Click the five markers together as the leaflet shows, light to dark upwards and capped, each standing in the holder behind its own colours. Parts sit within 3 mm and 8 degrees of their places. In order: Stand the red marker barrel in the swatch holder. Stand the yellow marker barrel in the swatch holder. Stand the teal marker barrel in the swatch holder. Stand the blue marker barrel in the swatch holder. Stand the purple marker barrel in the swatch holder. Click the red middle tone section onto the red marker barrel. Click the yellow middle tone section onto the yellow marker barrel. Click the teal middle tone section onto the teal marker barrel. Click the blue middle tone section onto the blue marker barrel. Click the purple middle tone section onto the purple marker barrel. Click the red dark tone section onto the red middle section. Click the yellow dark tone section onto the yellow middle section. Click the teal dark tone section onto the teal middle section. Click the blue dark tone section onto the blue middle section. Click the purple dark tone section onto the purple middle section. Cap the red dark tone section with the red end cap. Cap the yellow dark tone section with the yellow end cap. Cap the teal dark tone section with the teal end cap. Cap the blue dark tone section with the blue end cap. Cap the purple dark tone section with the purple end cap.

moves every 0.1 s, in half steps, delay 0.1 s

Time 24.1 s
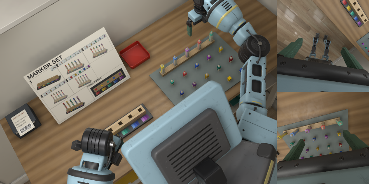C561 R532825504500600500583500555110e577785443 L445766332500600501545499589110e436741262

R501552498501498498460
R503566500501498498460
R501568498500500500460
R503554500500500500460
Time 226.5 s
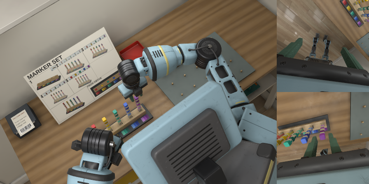C561 R457821420500600502582498557033e531777439 L445766332500600501545499589110e436741262

R530432460
R538444448
R538462448
R532474454
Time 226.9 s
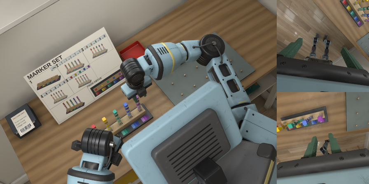C561 R464809410500600502583499556033e533772439 L445766332500600501545499589110e436741262

R522486467e506488499
R515490479e507490500
R510496490e501494498
hold
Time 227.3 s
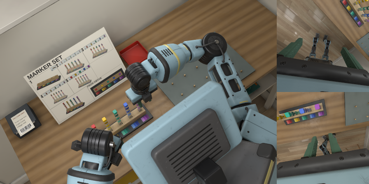C561 R468806404500600502583499556033e534770439 L445766332500600501545499589110e436741262

R500500500
hold
hold
hold
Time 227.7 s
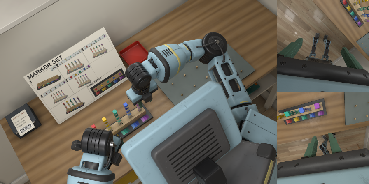C561 R468806404500600502583499556033e534770439 L445766332500600501545499589110e436742262

hold
hold
hold
hold
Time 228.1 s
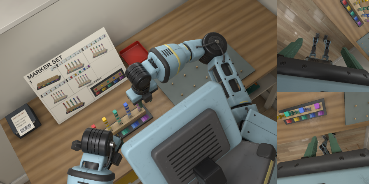C561 R468806404500600502583499556033e534770439 L445766332500600501545499589110e436742262

done
